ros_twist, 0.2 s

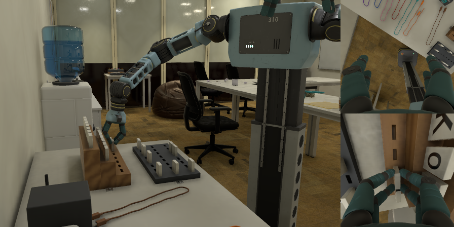R 419 -516 91, 15 -9 -98, 84 -52 18, 6, tips 19 -11 130, 19 11 130, -19 11 131, -19 -11 131. L 503 232 562, 0 0 -100, 0 -100 0, 112, tips 19 66 131, 19 -66 131, -19 -66 131, -19 66 131. Base. Camera 1219 461 468, -76 -62 -20, -64 77 1

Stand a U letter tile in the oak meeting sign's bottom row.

right_twist: {linear: {x: 0.002, y: 0.001, z: -0.001}, angular: {x: 0.00, y: 0.00, z: 0.00}}
right_gripper: {position: 0.000}
right_thumb: {thumb_x: 0.000, thumb_y: 0.000, thumb_z: 0.000}
right_index: {index_x: 0.000, index_y: 0.000, index_z: 0.000}
right_middle: {middle_x: 0.000, middle_y: 0.000, middle_z: 0.000}
right_ring: {ring_x: 0.000, ring_y: 0.000, ring_z: 0.000}
left_twist: {linear: {x: 0.000, y: 0.000, z: 0.000}, angular: {x: 0.00, y: 0.00, z: 0.00}}
left_gripper: {position: 0.112}
left_thumb: {thumb_x: 0.000, thumb_y: 0.000, thumb_z: 0.000}
left_index: {index_x: 0.000, index_y: 0.000, index_z: 0.000}
left_middle: {middle_x: 0.000, middle_y: 0.000, middle_z: 0.000}
left_ring: {ring_x: 0.000, ring_y: 0.000, ring_z: 0.000}
cmd_vel: {linear: {x: 0.000, y: 0.000}, angular: {z: 0.00}}
